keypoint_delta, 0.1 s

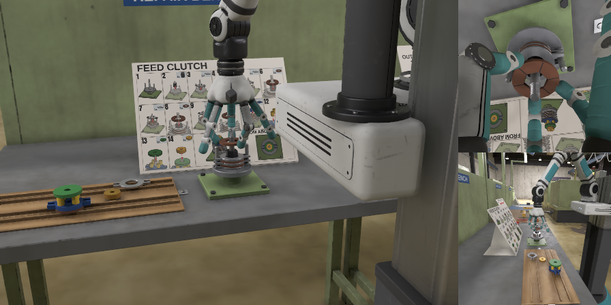R 2 292 1017, 0 100 -1, -59 1 81, 52, tips 0 -33 146, 100 -33 140, 20 28 147, -20 27 146, -93 -30 144. Base. Camera 406, 0 30 95, 100 1 0

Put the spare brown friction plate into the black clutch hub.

R500506499492500513509499489t500508497i501500500m495493497r504494498l500500500
